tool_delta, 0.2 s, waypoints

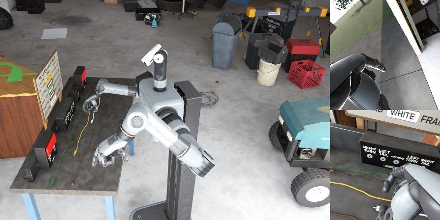R -482 1282 1792, 9 90 -42, -97 18 18, 13, tips 17 25 107, 26 66 109, 6 43 75, -13 40 66. L -178 825 837, 0 100 0, 94 0 34, 71, tips 17 13 122, 29 -105 124, 6 -44 75, -13 -40 67. Base. Camera 2251, 2 57 82, 100 -3 0

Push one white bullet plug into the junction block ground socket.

R464511521499500501491t501508498i499492496m500500498r500500499 L500500500t500500500i500500500m500500500r500500500 B501500500
